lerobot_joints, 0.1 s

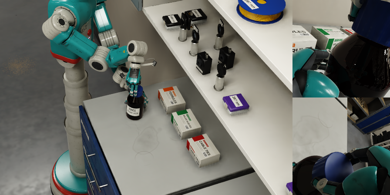R joints 49 -12 6 86 -54 -111 49, 404 -198 131, 0 0 -100, 24 -97 0, 35, tips 24 10 82, 13 56 83, 1 53 82, -6 26 39, -14 26 35. L joints 35 -19 -50 51 -52 -18 148, 408 -193 58, 31 -91 -27, -95 -32 0, 63, tips 14 12 80, 14 -61 83, 3 -60 83, -7 -60 81, -17 -56 72. Torso joints 454. Camera 982 -1471 1362, -29 68 -67, 92 40 2
{"right_j1.pos": 49.2, "right_j2.pos": -11.7, "right_j3.pos": 6.2, "right_j4.pos": 86.2, "right_j5.pos": -53.9, "right_j6.pos": -111.0, "right_j7.pos": 49.1, "right_grip.pos": 55, "right_thumb_x.pos": 24.2, "right_thumb_y.pos": 10.3, "right_thumb_z.pos": 81.5, "right_index_x.pos": 12.7, "right_index_y.pos": 56.4, "right_index_z.pos": 83.0, "right_middle_x.pos": 0.9, "right_middle_y.pos": 53.4, "right_middle_z.pos": 82.5, "right_ring_x.pos": -6.1, "right_ring_y.pos": 26.0, "right_ring_z.pos": 38.5, "right_little_x.pos": -13.7, "right_little_y.pos": 25.8, "right_little_z.pos": 34.8, "left_j1.pos": 35.1, "left_j2.pos": -18.6, "left_j3.pos": -50.3, "left_j4.pos": 50.7, "left_j5.pos": -51.7, "left_j6.pos": -18.3, "left_j7.pos": 148.4, "left_grip.pos": 99, "left_thumb_x.pos": 14.3, "left_thumb_y.pos": 11.8, "left_thumb_z.pos": 79.8, "left_index_x.pos": 14.2, "left_index_y.pos": -60.9, "left_index_z.pos": 82.9, "left_middle_x.pos": 3.4, "left_middle_y.pos": -60.4, "left_middle_z.pos": 83.4, "left_ring_x.pos": -7.1, "left_ring_y.pos": -60.4, "left_ring_z.pos": 81.1, "left_little_x.pos": -17.1, "left_little_y.pos": -55.7, "left_little_z.pos": 72.3, "t1.pos": 453.9}

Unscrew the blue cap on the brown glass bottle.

{"right_j1.pos": 42.5, "right_j2.pos": -0.1, "right_j3.pos": -1.0, "right_j4.pos": 100.3, "right_j5.pos": -28.0, "right_j6.pos": -110.7, "right_j7.pos": 31.0, "right_grip.pos": 36, "right_thumb_x.pos": 12.6, "right_thumb_y.pos": 53.1, "right_thumb_z.pos": 56.9, "right_index_x.pos": 13.8, "right_index_y.pos": 30.7, "right_index_z.pos": 76.5, "right_middle_x.pos": 3.4, "right_middle_y.pos": 29.8, "right_middle_z.pos": 72.6, "right_ring_x.pos": -6.2, "right_ring_y.pos": 26.1, "right_ring_z.pos": 37.8, "right_little_x.pos": -13.6, "right_little_y.pos": 26.3, "right_little_z.pos": 34.1, "left_j1.pos": 35.2, "left_j2.pos": -18.1, "left_j3.pos": -50.7, "left_j4.pos": 50.9, "left_j5.pos": -50.6, "left_j6.pos": -17.7, "left_j7.pos": 148.1, "left_grip.pos": 75, "left_thumb_x.pos": 8.4, "left_thumb_y.pos": -32.5, "left_thumb_z.pos": 77.5, "left_index_x.pos": 13.5, "left_index_y.pos": -29.6, "left_index_z.pos": 76.8, "left_middle_x.pos": 3.3, "left_middle_y.pos": -35.5, "left_middle_z.pos": 77.1, "left_ring_x.pos": -7.6, "left_ring_y.pos": -51.8, "left_ring_z.pos": 81.1, "left_little_x.pos": -17.0, "left_little_y.pos": -53.7, "left_little_z.pos": 72.3, "t1.pos": 453.0}
